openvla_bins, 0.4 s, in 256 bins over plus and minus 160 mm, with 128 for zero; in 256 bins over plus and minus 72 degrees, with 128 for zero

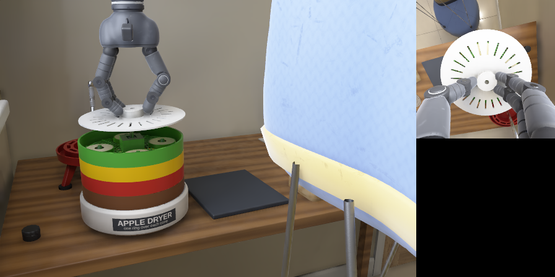R -149 -69 797, 0 96 28, -100 3 -8, 35, tips 0 -29 176, 15 29 178, -15 28 178. Base. Camera 400, 0 -96 -28

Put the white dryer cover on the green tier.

125 129 128 128 128 128 33 128 128 128 128 128 128 128 128 128 128 128 128
